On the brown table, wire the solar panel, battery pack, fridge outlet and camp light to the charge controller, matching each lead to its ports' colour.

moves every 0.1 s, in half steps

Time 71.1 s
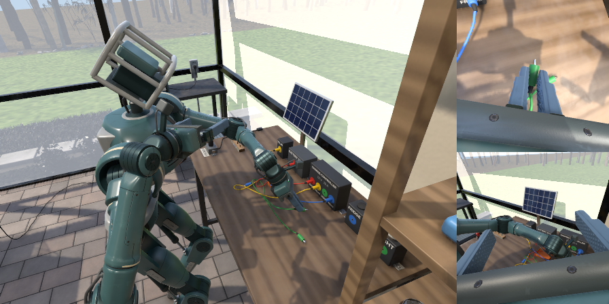C531 R480571404551508585585482450110e433630322 L552668426556580477484483403013e496629509

L511490530494462501500
L509490530494462499500
L508488532496462499500
L508488532496462499500
L509490530494464499500
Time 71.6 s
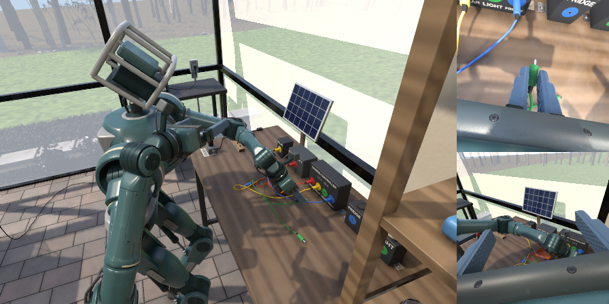C531 R480571404551508585585482450110e433630322 L555665434561579494518478404013e496629508

L507490528494468499500
L504492521496474499500
L503494515498482498500
hold
L502500502500498500500
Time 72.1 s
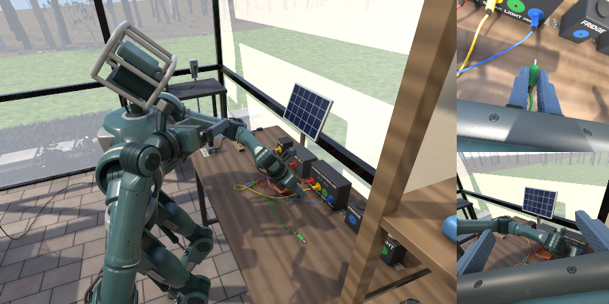C531 R480571404551508585585482450110e433630322 L556664438562578502534476409013e496629507

hold
L500500500
hold
B501498500
B503493500
B505488500
